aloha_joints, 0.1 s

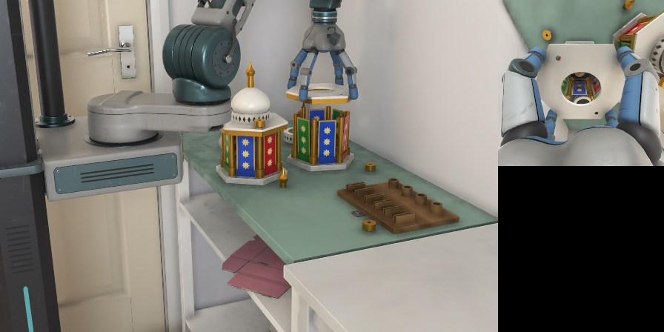R joints 31 -62 33 81 -1 67 -90, 583 147 951, -1 0 -100, -53 85 1, 156, tips 0 -87 158, 88 0 158, 0 88 158, -88 0 158. Torso joints 583. Base. Camera -173 -1286 1304, 34 88 -33, 93 -37 -1
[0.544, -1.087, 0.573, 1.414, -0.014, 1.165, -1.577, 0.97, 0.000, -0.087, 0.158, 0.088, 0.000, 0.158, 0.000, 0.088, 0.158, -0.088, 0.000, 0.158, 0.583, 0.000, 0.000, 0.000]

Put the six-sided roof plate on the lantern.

[0.543, -1.094, 0.598, 1.427, 0.002, 1.123, -1.583, 0.88, 0.000, -0.077, 0.161, 0.071, 0.000, 0.162, 0.000, 0.071, 0.162, -0.070, 0.000, 0.162, 0.583, 0.000, 0.000, 0.000]
